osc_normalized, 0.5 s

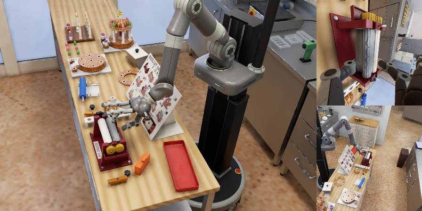R 642 -95 158, 71 -31 -64, 58 -26 77, 51, tips 0 -39 175, 30 124 157, 0 36 178, -30 125 157. Base. Camera 1413 928 1333, -54 -55 -64, -74 67 5

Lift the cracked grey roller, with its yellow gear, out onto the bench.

[0.154, 0.006, -0.164, -0.025, -0.042, 0.023, 0.33, 0.000, 0.000, 0.000, 0.000, 0.000, 0.000, 0.000, 0.000, 0.000, 0.000, 0.000, 0.000, 0.000, 0.000, 0.000]
